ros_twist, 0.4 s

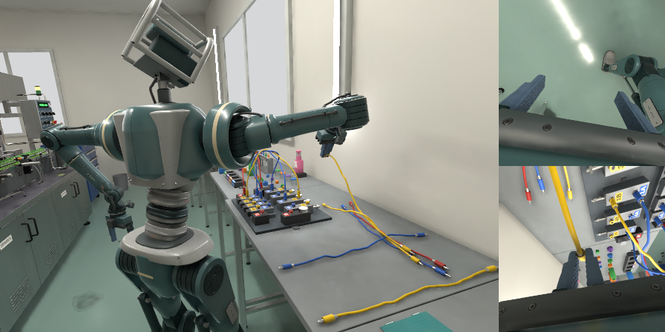R 574 -342 1106, 37 34 -86, -68 73 0, 12. L 89 404 791, 0 -2 -100, 0 -100 2, 110. Base. Camera -575 -602 1332, 85 47 -22, 47 -88 -6

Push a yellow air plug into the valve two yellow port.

right_twist: {linear: {x: -0.130, y: -0.005, z: 0.251}, angular: {x: -0.20, y: 0.17, z: 0.56}}
right_gripper: {position: 0.000}
left_twist: {linear: {x: 0.000, y: 0.000, z: 0.000}, angular: {x: 0.00, y: 0.00, z: 0.00}}
left_gripper: {position: 0.110}
cmd_vel: {linear: {x: 0.000, y: 0.000}, angular: {z: 0.000}}
